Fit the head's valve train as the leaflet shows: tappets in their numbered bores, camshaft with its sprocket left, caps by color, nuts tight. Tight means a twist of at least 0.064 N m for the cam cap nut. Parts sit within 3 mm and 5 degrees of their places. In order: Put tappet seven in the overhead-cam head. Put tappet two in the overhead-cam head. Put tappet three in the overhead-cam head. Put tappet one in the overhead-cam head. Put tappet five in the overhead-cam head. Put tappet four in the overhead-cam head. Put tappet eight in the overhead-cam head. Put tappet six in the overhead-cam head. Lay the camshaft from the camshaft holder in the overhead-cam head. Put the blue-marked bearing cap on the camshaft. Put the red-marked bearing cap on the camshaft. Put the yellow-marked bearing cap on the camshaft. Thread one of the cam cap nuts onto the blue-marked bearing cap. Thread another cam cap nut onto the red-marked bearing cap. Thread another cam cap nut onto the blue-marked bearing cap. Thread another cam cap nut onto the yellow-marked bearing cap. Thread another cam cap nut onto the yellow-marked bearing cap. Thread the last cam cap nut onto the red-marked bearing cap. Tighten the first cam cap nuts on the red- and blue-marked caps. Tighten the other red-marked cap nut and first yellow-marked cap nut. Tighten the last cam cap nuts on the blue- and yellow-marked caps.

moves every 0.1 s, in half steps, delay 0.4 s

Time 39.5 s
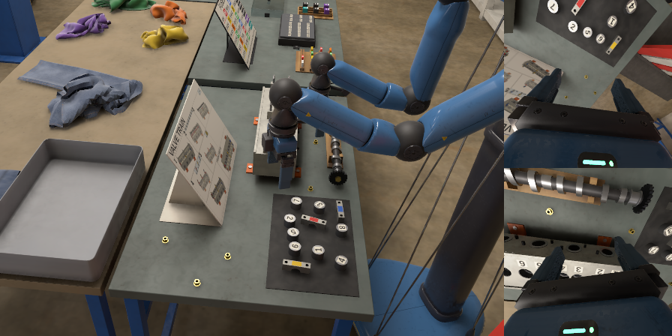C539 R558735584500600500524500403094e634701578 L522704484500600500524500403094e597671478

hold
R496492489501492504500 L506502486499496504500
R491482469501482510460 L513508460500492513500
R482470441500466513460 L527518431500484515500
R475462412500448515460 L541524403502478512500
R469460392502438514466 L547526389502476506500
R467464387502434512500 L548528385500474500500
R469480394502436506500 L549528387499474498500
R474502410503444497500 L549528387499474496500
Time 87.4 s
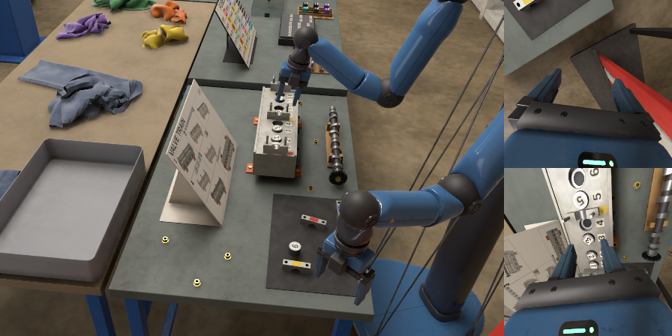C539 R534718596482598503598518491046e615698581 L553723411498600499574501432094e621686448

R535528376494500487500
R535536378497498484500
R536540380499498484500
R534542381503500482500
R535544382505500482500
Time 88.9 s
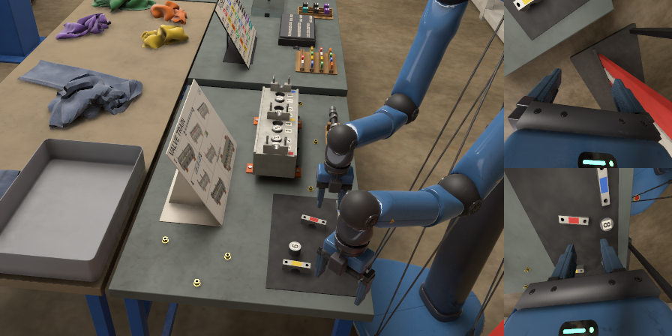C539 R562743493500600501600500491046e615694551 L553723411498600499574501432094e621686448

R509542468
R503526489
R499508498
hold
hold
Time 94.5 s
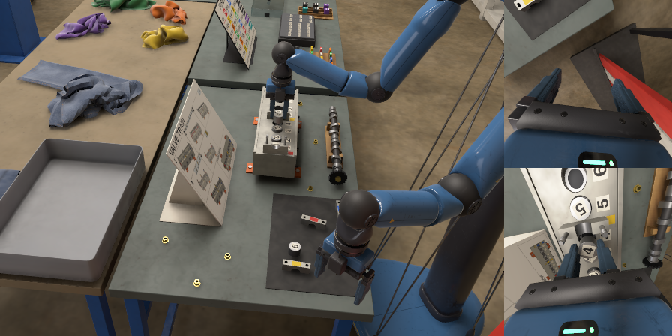C539 R529735600500600500600500491034e605694584 L553723411498600499574501432094e621686448

R502512506
R501516504
R501518502
R501522502
R502524499
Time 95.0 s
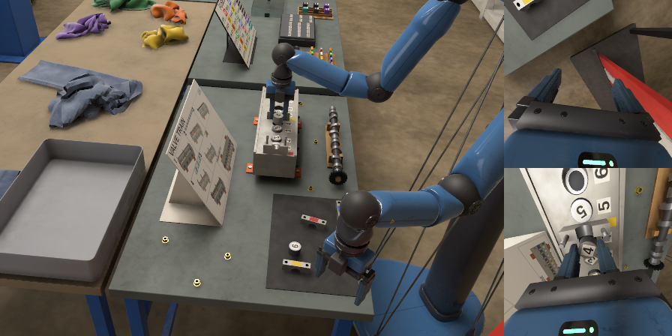C539 R529736601500600500600500491034e605694584 L553723411498600500574501432094e621686448

R500514500
R500504500
hold
hold
R500500500500500500514
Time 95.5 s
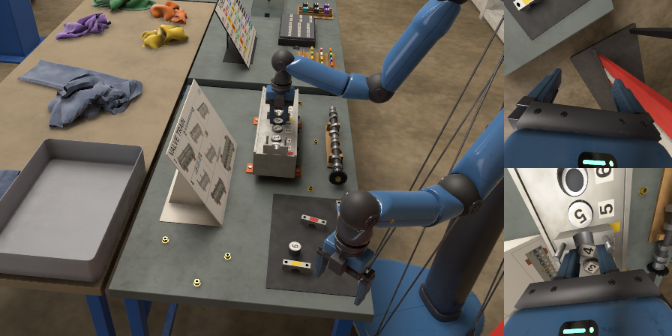C539 R529742601500600500600500491034e606695584 L553723411498600500574501432094e621686448

R500500500500500500512
hold
hold
hold
hold
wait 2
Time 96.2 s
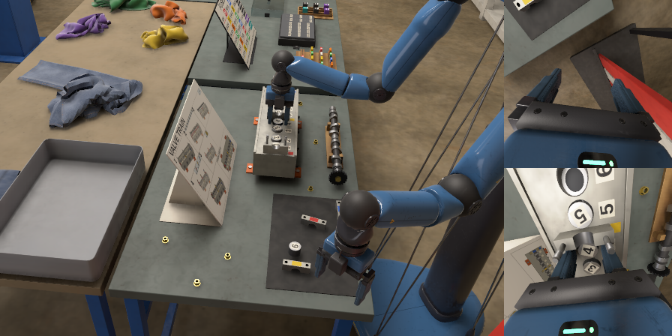C539 R529742601500600500600500491048e606695584 L553723411498600500574501432094e621686448

R505480488
R514464471
R527464439
R541470410
R548474391501500502500
R550478384499500504500
R551488382
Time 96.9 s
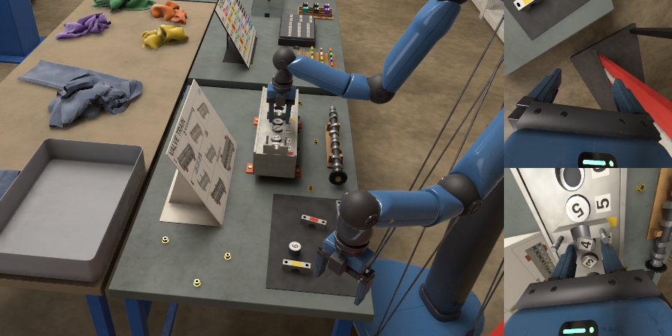C539 R530738598500600500600501491046e607695583 L553723411498600499574501432094e621686448

R553500381498500501500
R552516383497500497500
R552528385498500494500
R550538386500500494500
R550542386
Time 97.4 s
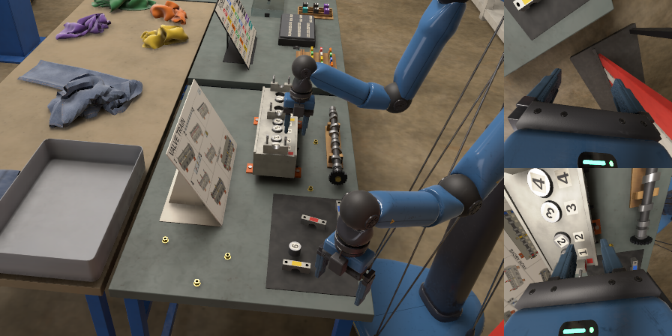C539 R542732569497600501600503491046e619699576 L554723411498600500574501432094e621686448

R550544386
R551544388
R549544387
R549544388
R546544393
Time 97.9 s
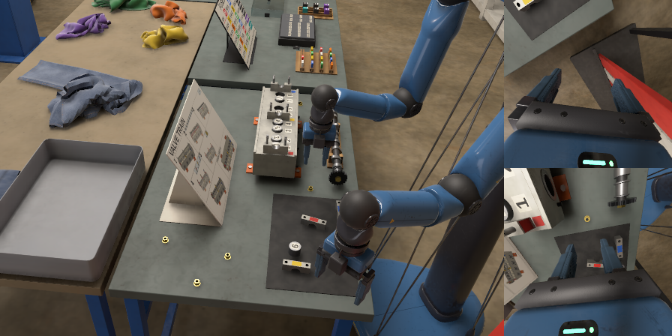C539 R555738541500600501600500491046e626700571 L553723411498600499574501432094e621686448

R541544403
R531544430
R519540459
R507522481
R501506496
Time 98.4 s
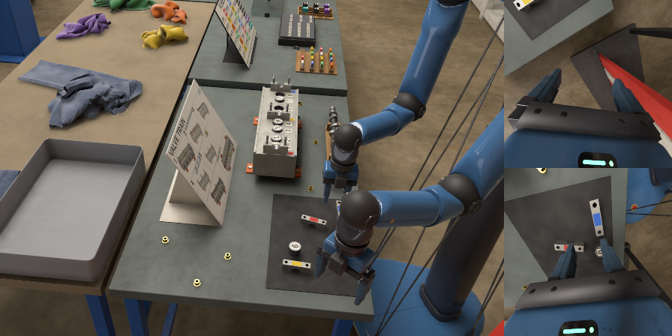C539 R570752508500600501600500491046e625699564 L553723411498600499574501432094e621686448

hold
R501500502
R501502502
R503516501
R503530501
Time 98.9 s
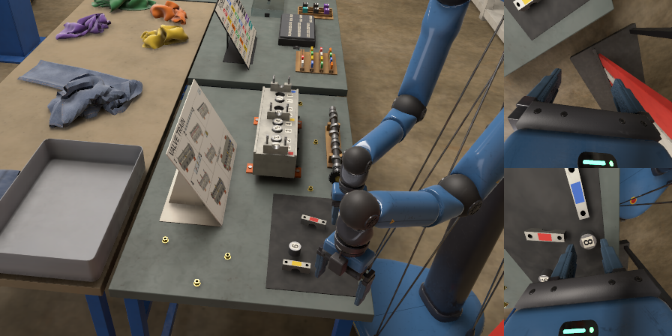C539 R574759497500600501600500491046e624698559 L553723411498600500574501432094e621686448

R501534502
R501528502
R500516500
R500504500
hold
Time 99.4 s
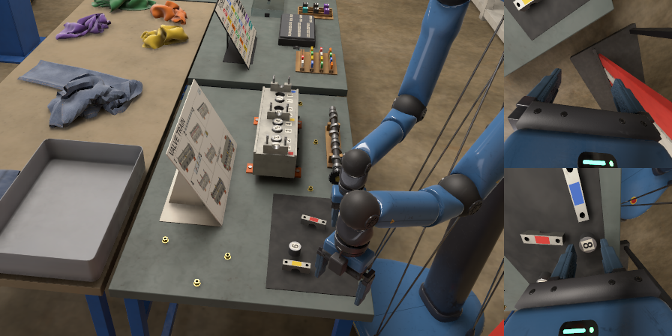C539 R574763497500600500600500491046e624698559 L553723411498600500574501432094e621686448

R500500500500500500481
R500500500
hold
hold
hold
hold
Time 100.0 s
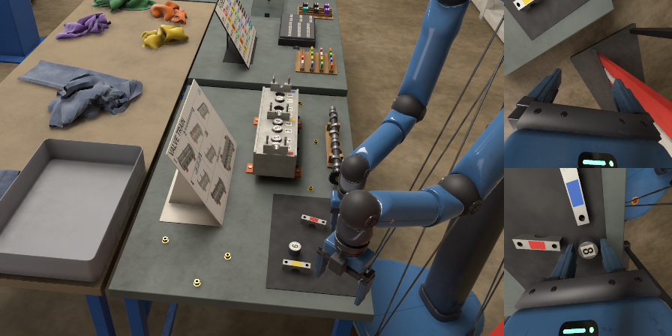C539 R574767497500600500600500491046e624698559 L553723411498600500574501432094e621686448

hold
hold
R500474506500500500490
R497452516
R489450539
R483456566500500500500
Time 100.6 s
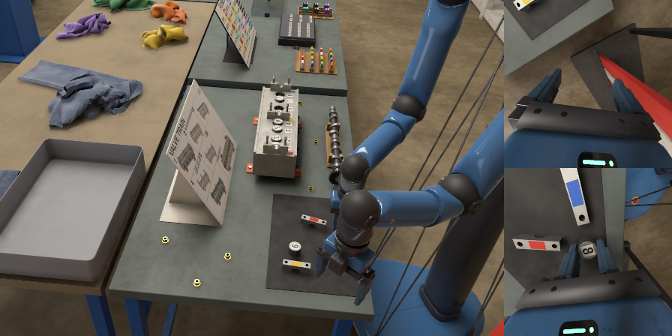C539 R574767498500600500600500491034e624698559 L553723411498600500574501432094e621686448

R476456591
R472456607
R470456612
R469456614
R469458614
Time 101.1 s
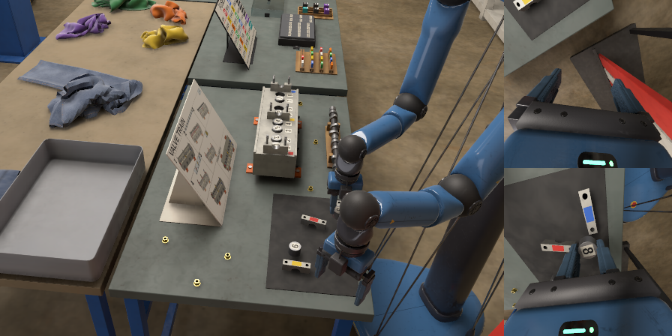C539 R572757506500600500600500491034e627699564 L553723411498600500574501432094e621686448

R469458614
R469456614
R469456614503500501500
R467456615502500506500
R465456616502500512500
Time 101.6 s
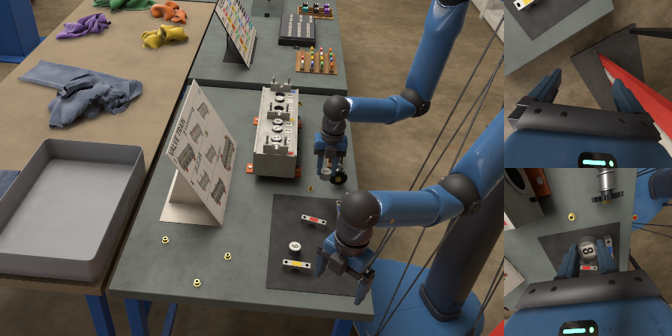C539 R564745536500600499600500491034e633701574 L553723411498600500574501432094e621686448

R465456616503500516500
R465456616505500515500
R463456616507500515500
R463456616509500514500
R466458613508500512500
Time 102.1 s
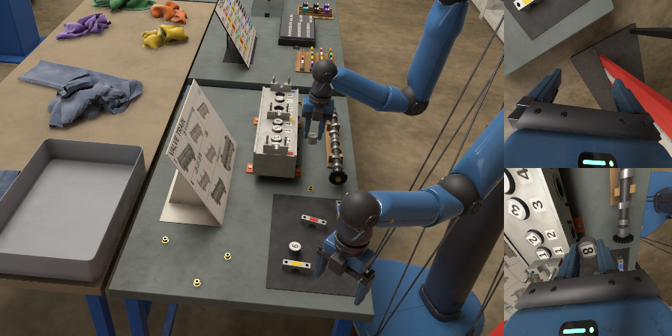C539 R554732571494600499599506491034e632701577 L553723411498600500574501432094e621686448

R467462604507500510500
R474476585508502506500
R482492570506502498500
R480512577501500489500
R477526593497500484500
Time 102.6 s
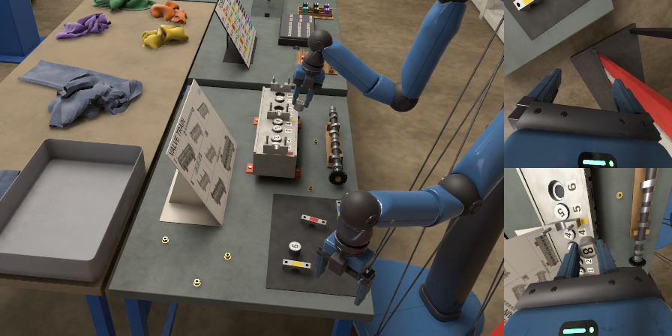C539 R546721599483598503598517492034e625700581 L553723411498600500574501432094e621686448

R476536606493500477500
R476540610490500476500
R473540609493500483500
R476540598
R483538568
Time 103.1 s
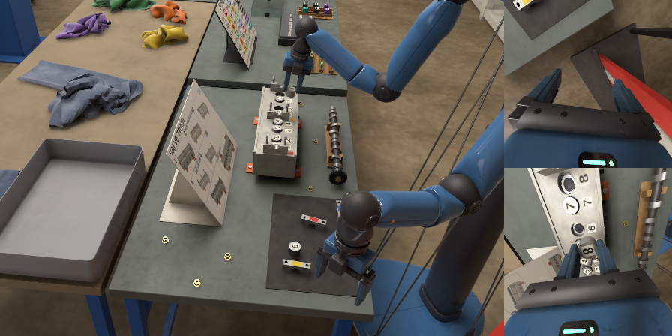C539 R539722625490599504599510492034e613697589 L554723410498600500574501432094e621686448

R491532538
R497518516
R497506503
hold
hold
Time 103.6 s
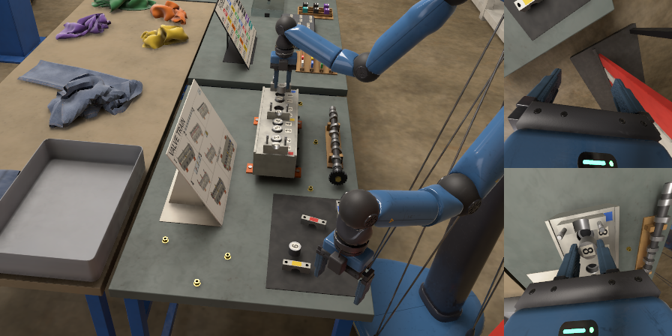C539 R534734649501600499600499492034e599687604 L553722411498600499574501432094e621686448

R501504504
R502510506
R501516504
R500518500
R500522500
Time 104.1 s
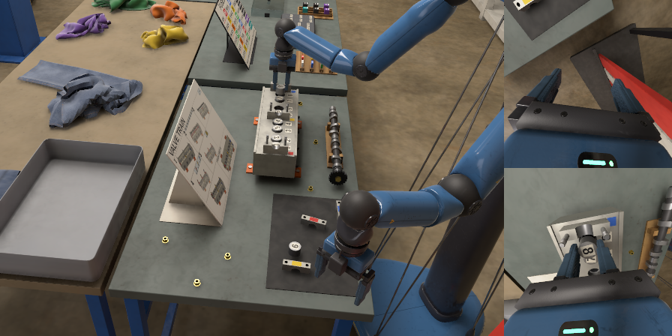C539 R533736650500600500600500491034e598687605 L553723411498600500574501432094e621686448

R500524500
R500516500
hold
hold
R500500500500500500515
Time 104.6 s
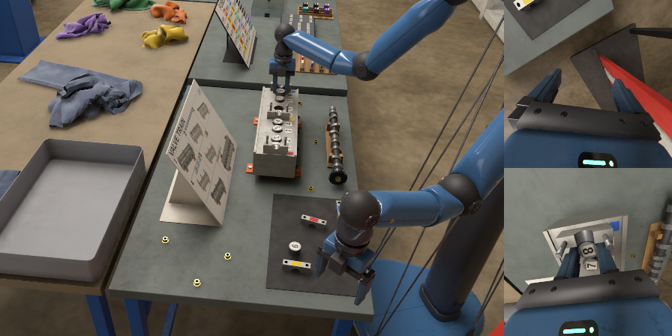C539 R533741651500600500600500491034e598687605 L553723411498600500574501432094e621686448

R500500500500500500512
hold
hold
hold
hold
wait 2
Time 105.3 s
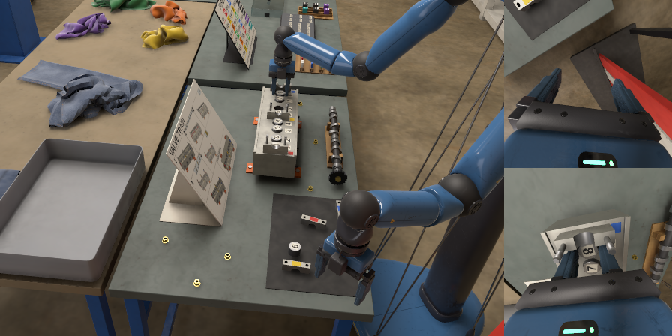C539 R533742651500600500600500491045e599687605 L553723411498600500574501432094e621686448

R499476496500506500500 L494510523500494500460
R497450490500514500500 L488524550500486500460
R491430478501536502500 L482538577500478500460
R486422469501554502500 L477548595500472500500
R486436469501552502500 L474554606502470499460
R488456474500542500500 L473554609502470499472
R493480485500524500500 L475554608502470499500
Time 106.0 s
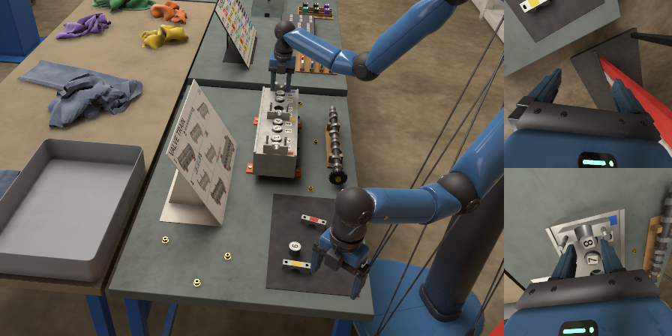C539 R533737650500600500599500486046e598687605 L552725416498600499577501436094e622687451

L475554608500470500500
L473552609500470500500
L473552609503470501500
L475552602503472501500
L478552593500474500500
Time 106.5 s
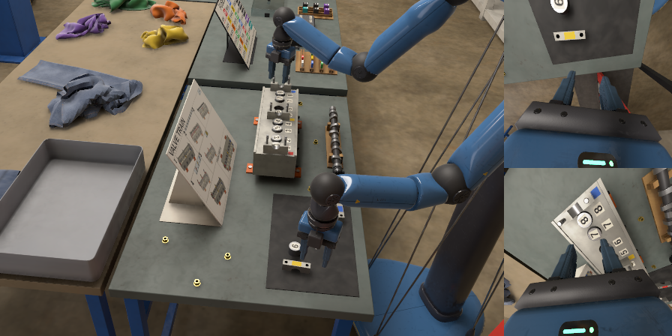C539 R529723643498600502586502449046e596686603 L545741447500600500593500463046e623690463

R500498500 L483544566501482502500
L489534539503490501500
L497518516
L499504504501498502500
hold
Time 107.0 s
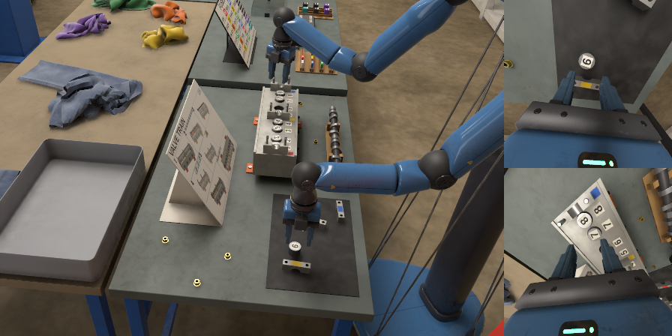C539 R529723643499600502586502449046e596686603 L539755473501600499599499486046e618688473

hold
L499500498
hold
L500508500
L502522499
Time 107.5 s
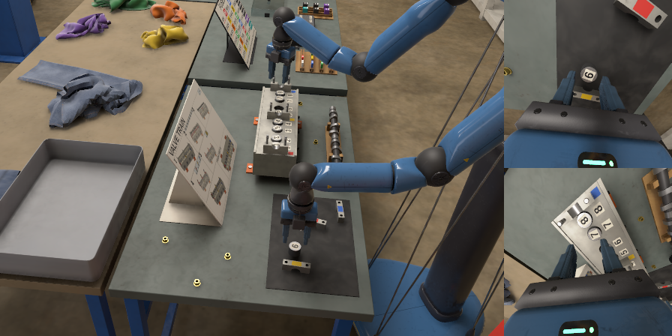C539 R529723643499600502586502449046e596686603 L537759478500600500600500491046e616687475

L504532499
L502532499
L502524499
hold
hold
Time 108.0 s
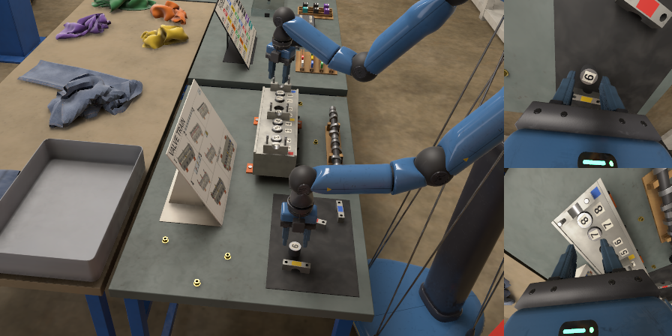C539 R529723643499600501586502449046e596686603 L537763478500600500600500491046e616687475

L500498500500500500481
hold
hold
hold
hold
hold
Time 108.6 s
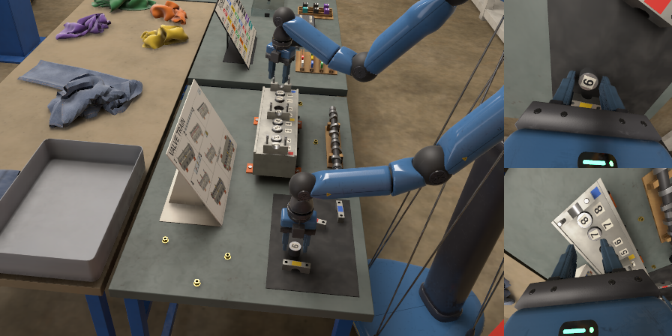C539 R529723643499600501586502449046e596686603 L538767478500600500600500491046e615686475

hold
L500500500500500500490
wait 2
R500494500 L506480498
R500488500 L516460497
R502484499 L536442493
R502484499 L552428492500498500500
R502488499501500502500 L560424490
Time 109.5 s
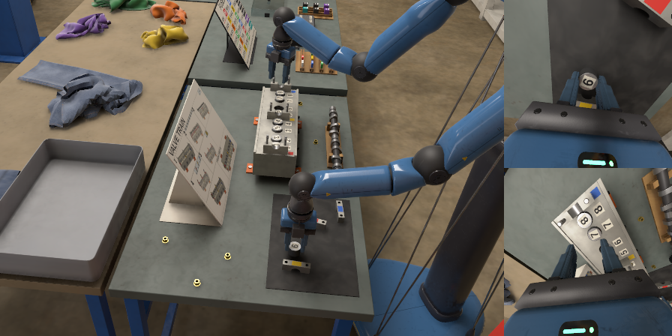C539 R529723643499600501586502449046e596686603 L538767478500600500600500491034e614686475

R500494500501500504500 L560432490499498498500
R498498501501500504500 L546448492
R498498501501500504500 L530466495499498498500
L514482498
L506494498
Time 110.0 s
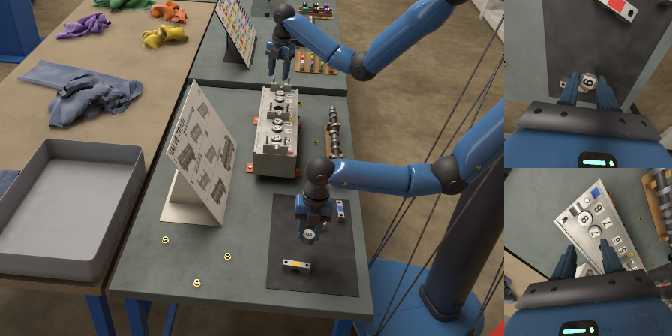C539 R529719643498600502586503449046e596686603 L548751476499600500600501492034e628693474

hold
hold
hold
hold
L500500500 B500499500
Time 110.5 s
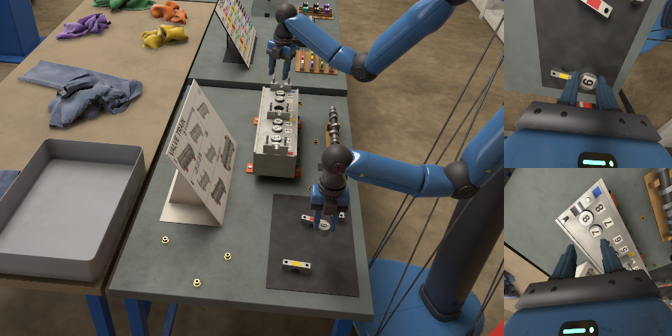C539 R529719643495600502586505449046e597687603 L555742475500600500600500493034e634696473

B499496499
R501498502 B497492499
B496488499
L501496504500500500500 B495484498
R501502504 B494480497
B493476497
L501500502 B492472496
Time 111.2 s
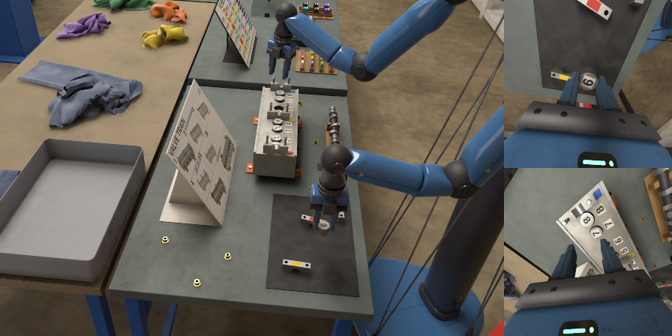C539 R529719644496600503586505449046e597687605 L555743476500600500600500493034e634696475

B491469496
B490466496
B489463495
B488460494
B487458494
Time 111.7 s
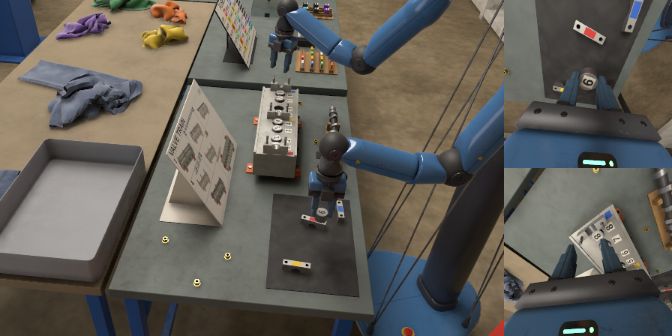C539 R531719659496600503585505448046e598687618 L555743490500600500600500492034e634696488

B486456494
B486455494
B486453494
B485452494
B485451494
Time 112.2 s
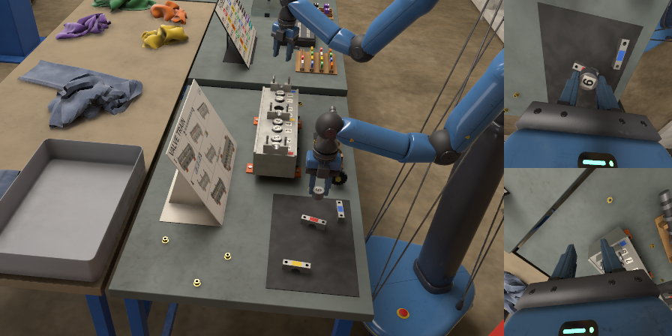C539 R535719683496600503584505446046e601687641 L555743514500600500600500490034e634696510

B485450493
B485450493
B485451494
B485452494
B486453493
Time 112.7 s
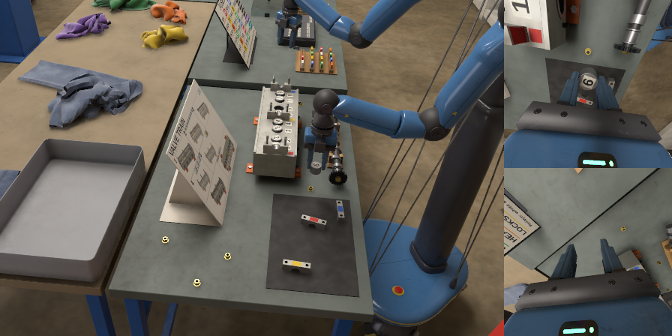C539 R540719714496600503583505444046e605687670 L557743544500600500599500488034e636696538

B486454494
B487455494
B487457494
B488460495
B488463495
